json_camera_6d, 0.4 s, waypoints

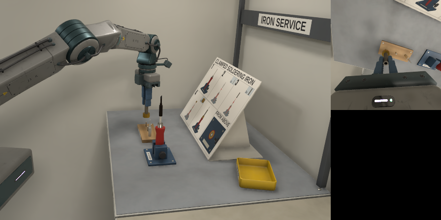R -72 -30 1241, -4 94 33, 56 30 -77, 13. Camera 504, 3 -94 -33
{"arm": {"position": [-0.072, -0.030, 1.241], "rotation": [0.827, -0.157, 0.540, 0.561, 0.298, -0.772], "gripper": 0.013}}

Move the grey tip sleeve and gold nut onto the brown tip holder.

{"arm": {"position": [-0.073, 0.007, 1.255], "rotation": [0.827, -0.158, 0.540, 0.562, 0.298, -0.772], "gripper": 0.000}}
